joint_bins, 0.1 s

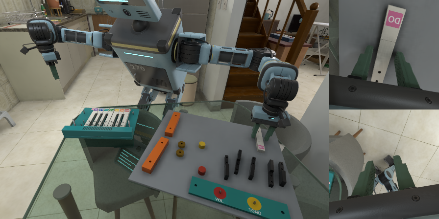R joints 140 74 -89 123 -78 101 78, 419 -351 136, -1 0 -100, -47 -88 0, 32. L joints 130 107 -96 103 -91 89 1, 322 631 29, -1 0 -100, 10 -100 0, 37. Torso joints 265. Base. Camera 940 481 479, -77 -33 -55, -41 91 2

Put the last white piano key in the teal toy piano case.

128 128 128 128 128 128 128 74 128 128 128 128 128 128 128 40 128 128 128 128
